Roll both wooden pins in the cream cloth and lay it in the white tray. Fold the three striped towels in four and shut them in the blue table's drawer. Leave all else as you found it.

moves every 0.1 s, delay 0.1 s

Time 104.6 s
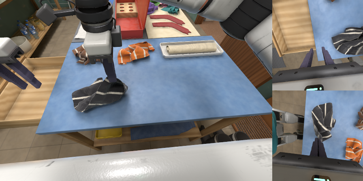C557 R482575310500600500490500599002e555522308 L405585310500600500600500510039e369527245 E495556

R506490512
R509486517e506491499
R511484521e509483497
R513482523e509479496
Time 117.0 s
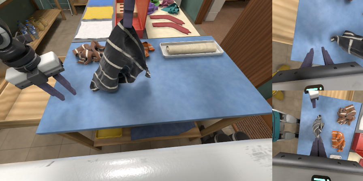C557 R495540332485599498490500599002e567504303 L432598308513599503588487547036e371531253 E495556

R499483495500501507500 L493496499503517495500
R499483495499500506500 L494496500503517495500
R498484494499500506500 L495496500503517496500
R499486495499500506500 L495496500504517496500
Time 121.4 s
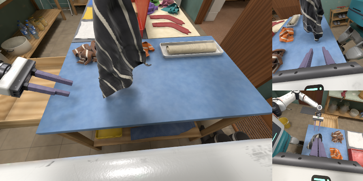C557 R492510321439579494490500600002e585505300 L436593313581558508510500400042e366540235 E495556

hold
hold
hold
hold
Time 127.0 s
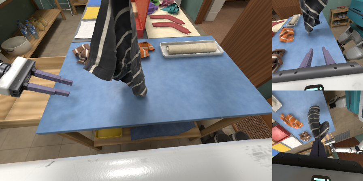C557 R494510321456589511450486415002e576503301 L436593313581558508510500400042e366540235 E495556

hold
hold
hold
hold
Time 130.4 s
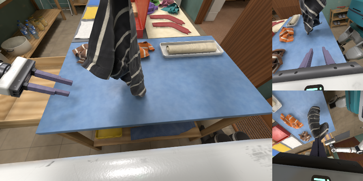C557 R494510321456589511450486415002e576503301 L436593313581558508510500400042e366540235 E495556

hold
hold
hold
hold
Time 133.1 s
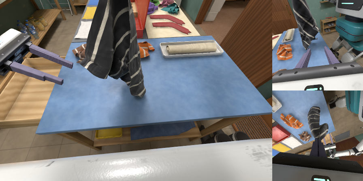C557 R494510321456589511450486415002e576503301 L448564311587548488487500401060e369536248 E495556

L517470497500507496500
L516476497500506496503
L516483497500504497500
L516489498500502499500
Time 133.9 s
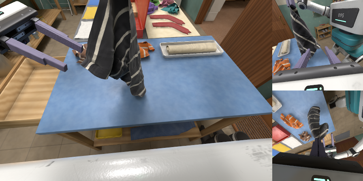C557 R494510321456589511450486415002e576503301 L461551308588542477475500403066e373534255 E495556

L517510495
L516510496
L513508497
L509506497
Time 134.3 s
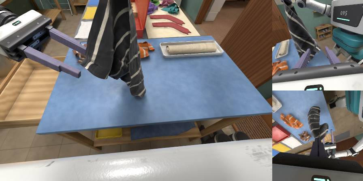C557 R494510321456589511450486415002e576503301 L470555306588542477475500403066e373536257 E495556

L504503498
hold
L500500500
hold
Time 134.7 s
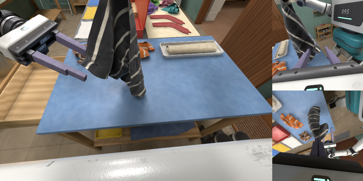C557 R494510321456589511450486415002e576503301 L471556305588542478475500403066e373536257 E495556

L500500501500500500485
L500499501
L501498502500500500469
L501498502
L501498502500500500460
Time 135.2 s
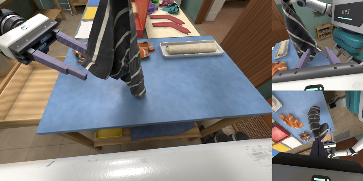C557 R494510321456589511450486415002e576503301 L472556306588542478475500403045e374536257 E495556

L501498502500500500475
L501499502
hold
hold
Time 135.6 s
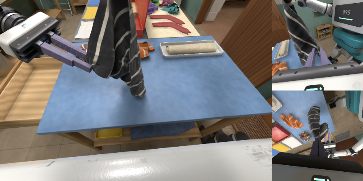C557 R494510321456589511450486415002e576503301 L472555307588542478475500403020e374536258 E495556

L500500500500500500490
L500500500500500500490
L500500500500500500495
L500500500500500500495
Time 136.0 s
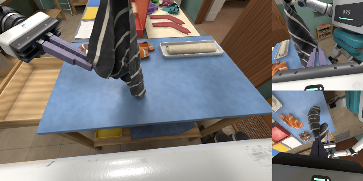C557 R494510321456589511450486415002e576503301 L472555307588542478475500403010e374536258 E495556

L500500500500500500495
hold
hold
hold
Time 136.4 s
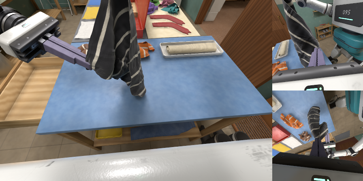C557 R494510321456589511450486415002e576503301 L472555307588542478475500403003e374536258 E495556

hold
hold
hold
hold
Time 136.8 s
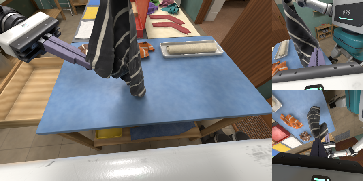C557 R494510321456589511450486415002e576503301 L472555307588542478475500403003e374536258 E495556

hold
hold
hold
hold
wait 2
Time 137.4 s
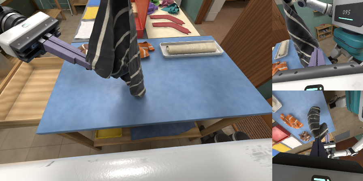C557 R494510321456589511450486415002e576503301 L472555307588542478475500403003e374536258 E495556

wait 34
R502500498500499500500 L498496498501499502500
R503500496 L495491497502497503500
R505500494501499500500 L492487496503496504500
R506500493 L490485495503495505500
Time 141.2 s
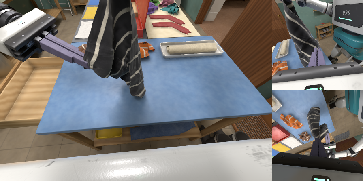C557 R495510320456589511450486414002e577503301 L471554306587544480477501403003e373535256 E495556

R507500492500498500500 L490483494504495506500
R507501491500498500500 L489482494505495506500e494485484
R507501491501498499500e510497496 L488481493504494507500e494486483
R508500490e512494494 L488480493504493507500
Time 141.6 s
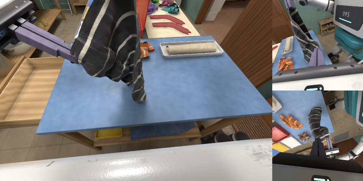C557 R498510317456589511452487413002e580504301 L466546304584553490485506401002e370530250 E495556

R507499489501498500500e511496495 L489480493504494507500
R507501490e512498495 L490480493504494507500
R508501491500498500500e510498496 L492481493503494507500
R507500490501498500500 L493482493503495507500
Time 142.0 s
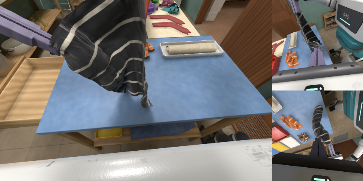C557 R501511312456589511454488412002e585502299 L461537301578562502494511401002e368525243 E495556

R506501490501498499500 L494483494503495507500
R506501489501497499500 L495484493502495507500
R507501488502497499500 L496484493502495508500
R508502487503497500500 L496483492501494509500
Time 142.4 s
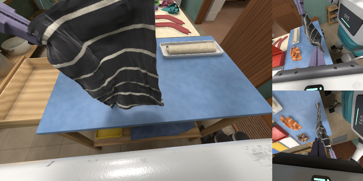C557 R504511308456589511457490410002e588503298 L459530297570570511501515401002e369521242 E495556

R507503487503496500500 L496483491501494509500
R507503487502496499500 L496483492501495509500
R506503488502497499500 L495484493501495509500
R506503488503497499500 L496485492501495508500
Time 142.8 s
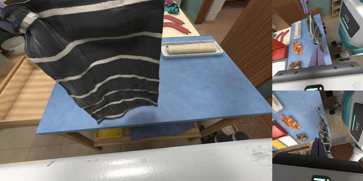C557 R507512302456589513461494408002e592504297 L457522294559579518508517402002e371515244 E495556

R506503489503496500500 L497487492501495508500
R505502490502497500500 L497488494501495507500
R504502492502498499500 L498490496501496505500
R503502494502498499500 L498493496501498504500
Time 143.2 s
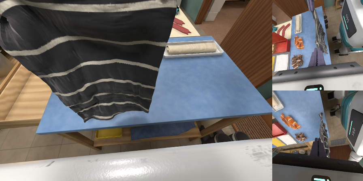C557 R510514297456588515466499406002e595504296 L455515290546585524514520403002e374506247 E495556

hold
L500499499500500501500
hold
hold
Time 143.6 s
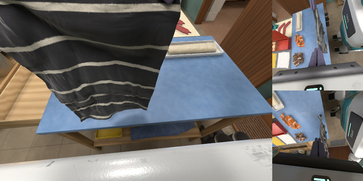C557 R511514295456588516467500406002e595505296 L455514290543587525514521403002e375505247 E495556

hold
hold
hold
hold
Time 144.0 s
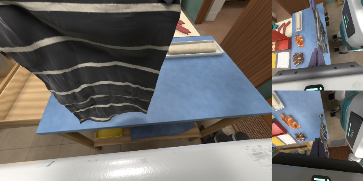C557 R511514295456588515467500406002e595505296 L455514289543587525514521403002e375505247 E495556

hold
hold
hold
hold
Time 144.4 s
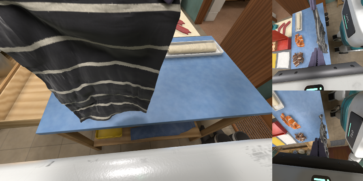C557 R511514295456588515467500406002e595505296 L455514289543587525514521403002e375505247 E495556

hold
hold
hold
hold
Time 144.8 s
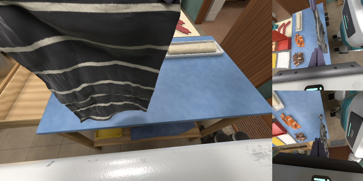C557 R511514295456588515467500406002e595505296 L455514289543587525514521403002e375505247 E495556

hold
hold
hold
R500505502499500499500 L500505503499500501500e500499498
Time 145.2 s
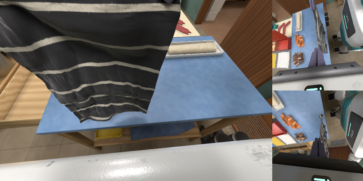C557 R511514295456588515467500406002e595505296 L455514289543587525514521403002e375505247 E495556

R500510505499501498500e501502500 L499510505499500502500
R499514507498502497500e501503501 L499514507498499503500
R499517508498502496500 L499518508498499504500
R499520510497502496500 L499520510498500504500
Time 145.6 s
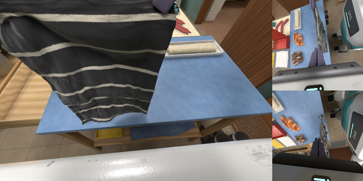C557 R510519298459590514465499406002e595505296 L454519292540589524514519403002e375505247 E495556

R499521511497503496500 L499521511497500504500
R499521512498504495500 L499521513497500505500
R499521513498504495500 L499521514498500505500
R499521516497504495500 L498521516498500505500
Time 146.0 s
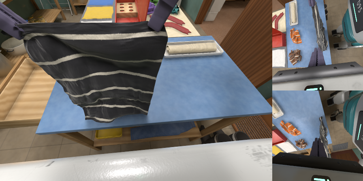C557 R510529304467594512460497409002e593510299 L454529298533593519512516402002e377506253 E495556

R498521520497504495500 L498521519497500505500
R498522523497505495500e493506505 L498522523497500506500
R498523526497507495500e492505505 L497523526497500507500
R497523528498507495500e490506506 L497523528497500507500
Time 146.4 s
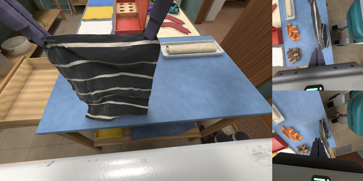C557 R509538312475596509453496412002e590512301 L453538306525596515511513401002e380507258 E495556

R497523530498507495500e489507506 L497523529497499506500
R497522530498508496500e488507506 L497522529498499506500
R497521529498508496500e487507506 L498521529498500506500
R498521529499508496500e488506505 L498521529499500505500
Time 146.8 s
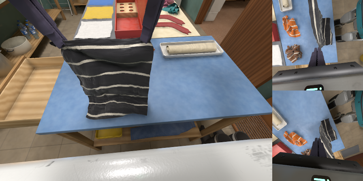C557 R508548325483598507443496418002e585515304 L452548319516598510510509401002e386508267 E495556

R498521529499508497500e487505505 L497520529499500504500
R497520529499508497500 L497520529499500504500
R497519530500508497500 L497520530499500504500
R497519529500508498500 L497519530500500503500e516503515
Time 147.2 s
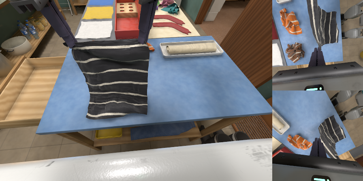C557 R506559340490599506432498426002e577519306 L450559334508599507510506401002e394510277 E495556

R497518528500509498500 L498518528500499503500e515504513
R497517527500508498500 L498516526500499503500e516504513
R497516525500507498500 L497516525499500502500
R498515523500507499500 L498516523499500502500
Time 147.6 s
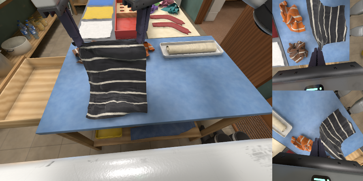C557 R505565351493600506425499434002e571520308 L449565345505600506510505401002e400511282 E495556

R498515521500507499500 L498516521499500502500
R498515521500507499500 L498514521499500502500
R498514520500506499500 L498513520499500502500
R499513518499505499500 L499513519498500501500
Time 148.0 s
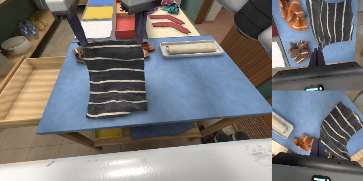C557 R504573361496600505418499443002e561523309 L448573355501600502510502400002e410516289 E495556

R499512516499505499500 L499512517498500501500
R498509514500504500500 L499510513
R498506510501503500500 L499507509500500501500
R499503505 L499503505
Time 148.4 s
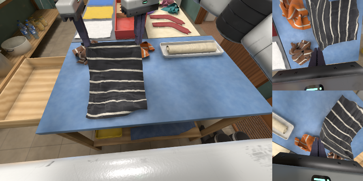C557 R503577367497600504415499448002e554524308 L448577361500600500510500400002e418519293 E495556

hold
R500500500500501500500 L500500501
hold
hold
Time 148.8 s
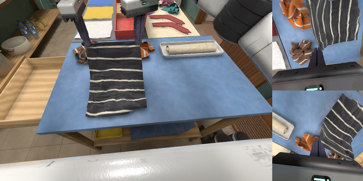C557 R503578368497600505414500449002e553524308 L447578362500600500510500400002e418519293 E495556

hold
R500500504501501500500 L500500503502500500500
R499500508503502501500 L499500508503500500500
R499500512504502502500 L499499512505500500500
R499500514505503502500 L500500513506500500500
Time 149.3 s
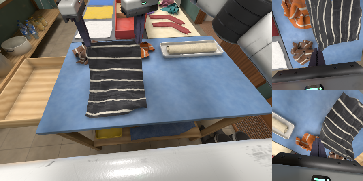C557 R503578369496600507413500450002e553524308 L447578364500600503510503400002e418519293 E495556

R498500515506503502500 L499500515507500500500
R498500516507503502500 L498500516508500500500e496496498
R499500517507504502500 L498500517508500500500e496497498
R499500517507504502500 L498499517508500500500
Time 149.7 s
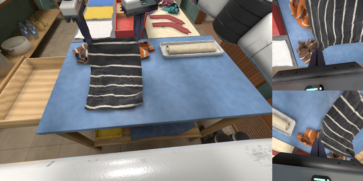C557 R503578376494599515411501454002e554525308 L447578370500599513509513401002e417518293 E495556

R499500516506503502500 L498501515507500500500
R499500514506503502500 L498500513507500500500
R499500511505503502500 L499499511506500500500
R499500508503502501500 L500499509504500500500
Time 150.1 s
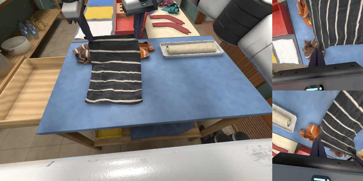C557 R502578383492597525409503459002e554526308 L446578377500597524509524403002e416519292 E495556

R500500505 L500500505
R500500502501500500500
hold
hold
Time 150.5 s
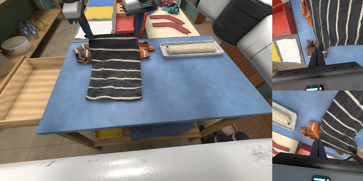C557 R502578385491596528408503460002e554526309 L446578379500596527510527404002e416519292 E495556

hold
R500497494498500499500 L500498495499500500500
R500494487496499498500e501492498 L500495489497500500500
R500491481495498498500 L500491485495501500500
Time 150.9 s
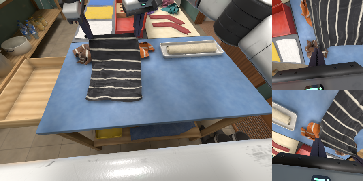C557 R502577384491596527408503460002e555526308 L446578378500596527509527404002e415519292 E495556

R501490478494498498500 L501490483494501500500
R502490476493498498500 L501490481494501501500
R502491474493497497500 L501491479494501501500
R501493473495496497500 L501493478495501500500
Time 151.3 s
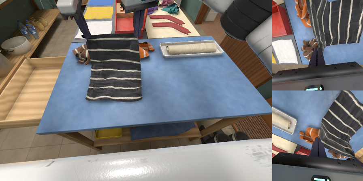C557 R502573375494598519410502457002e557523308 L446573371500598519508519402002e414517291 E495556

R501495473497496497500 L501495478497502500500e487493492
R502499472499494498500 L501499477
R501502471500491498500e520499500 L501502475500501500500
R501505470500489497500 L501504473500502500500
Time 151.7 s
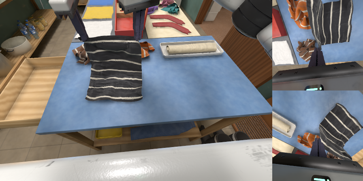C557 R503571363497599514414504450002e563522308 L447571361500599515506515401002e408514288 E495556

R501506468501487497500 L500506472501502500500
R501508468502486497500 L500508472501501500500
R501509470502486497500 L501510472501501500500
R501513472503487497500 L501513473503501500500e481502486
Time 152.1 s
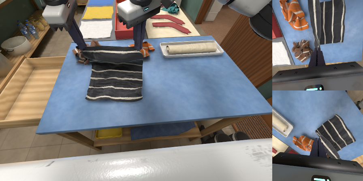C557 R503574347498598517427510433002e574523308 L447574347500599517503517402002e396515280 E495556

R500517473504488496500 L500516475504501500500e481503485
R500520474505489496500 L500519476505501500500e481507485
R500523476505489497500 L500523477505501500500e483508486
R500524478506489497500 L501524478506501500500
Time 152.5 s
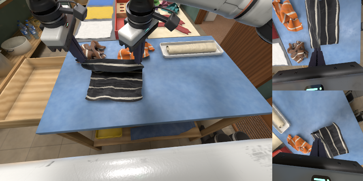C557 R504582335500597525441520422002e578527307 L447582336499597525502525403002e387518273 E495556

R501524480506490497500 L501524480506501500500
R500523481506490496500 L500524482506501500500
R501523482506490496500 L499524483506500500500
R501523483506490496500 L500524483506500500500
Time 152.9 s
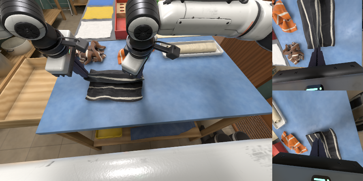C557 R504593326500594534455530416002e579531307 L447593327500594534501534406002e382523268 E495556

R501523484506491496500 L500523484506500500500
R500523485506492496500 L500522485506500500500
R500521487506492497500 L500521487505500500500
R500516490504493497500 L501517489504500500500
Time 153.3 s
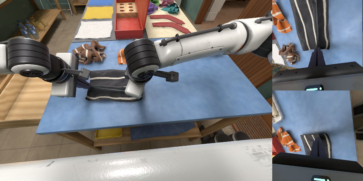C557 R504603319500590543469541414002e577535308 L448603320500590543501543410002e379529265 E495556

R500512492503495498500 L500512492503500500500
R500507496 L500506496502500500500
hold
hold
